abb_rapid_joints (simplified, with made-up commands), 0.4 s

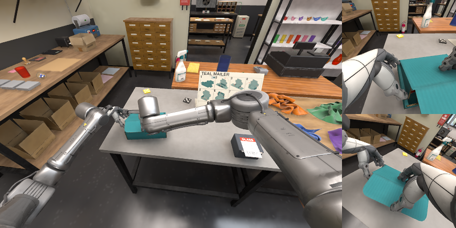R joints 80 17 -88 95 37 -67 106, 629 182 144, -2 22 -97, 99 11 1, 82, tips 11 3 135, 25 101 136, 6 103 135, -11 102 131. L joints 21 39 -15 101 44 -65 52, 688 304 92, 6 -53 -85, -97 -23 7, 90, tips 10 2 134, 25 -104 135, 6 -104 135, -11 -104 132. Torso joints 809. Base. Head 3 42. Camera 140 5 664, 73 4 -68, 5 -100 0
T_ROB_R: MoveAbsJ [79.6,17.3,-88.4,94.9,37.4,-67.3,106.3], v10, fine, tool0;
T_ROB_R: g_MoveTo 81.9;
T_ROB_R: Set_thumb [10.8,3.5,134.8];
T_ROB_R: Set_index [24.6,100.6,136.2];
T_ROB_R: Set_middle [6.3,102.5,135.1];
T_ROB_R: Set_ring [-11.2,101.5,131.1];
T_ROB_L: MoveAbsJ [21.4,38.8,-14.6,101.4,43.6,-64.7,51.5], v10, fine, tool0;
T_ROB_L: g_MoveTo 89.5;
T_ROB_L: Set_thumb [10.1,1.7,133.6];
T_ROB_L: Set_index [24.8,-104.3,135.0];
T_ROB_L: Set_middle [6.2,-103.8,135.3];
T_ROB_L: Set_ring [-11.3,-104.1,131.7];
Set_torso [809.0];
Set_base [0.0,0.0,0.0];
Set_head [2.9,42.4];

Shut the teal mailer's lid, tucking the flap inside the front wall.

T_ROB_R: MoveAbsJ [83.3,15.1,-83.5,83.1,59.0,-64.1,91.9], v150, fine, tool0;
T_ROB_R: g_MoveTo 87.1;
T_ROB_R: Set_thumb [9.8,-0.4,133.8];
T_ROB_R: Set_index [24.6,102.6,135.1];
T_ROB_R: Set_middle [6.8,103.0,135.1];
T_ROB_R: Set_ring [-11.2,103.3,131.0];
T_ROB_L: MoveAbsJ [21.1,37.8,-15.2,100.0,42.5,-63.4,51.3], v30, fine, tool0;
T_ROB_L: g_MoveTo 90.1;
T_ROB_L: Set_thumb [9.9,1.6,133.6];
T_ROB_L: Set_index [24.8,-104.4,134.9];
T_ROB_L: Set_middle [6.2,-103.5,135.3];
T_ROB_L: Set_ring [-11.3,-103.8,131.7];
Set_base [-0.1,0.0,0.0];
